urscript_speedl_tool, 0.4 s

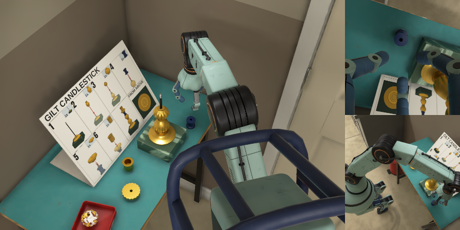R 62 1000 920, -1 100 1, -68 0 -73, 43, tips 0 -30 146, 26 15 146, -25 14 146. Base. Camera 1144, 0 76 65, 100 0 0

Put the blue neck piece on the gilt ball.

speedl(in_tool([0.004, -0.010, 0.155, -0.02, 0.07, 0.01]), a=5)
rq_move(174)
set_thumb([0.000, 0.003, 0.000])
set_index([-0.003, -0.002, 0.000])
set_middle([0.000, 0.000, 0.000])
set_base([0.000, 0.000, 0.000])
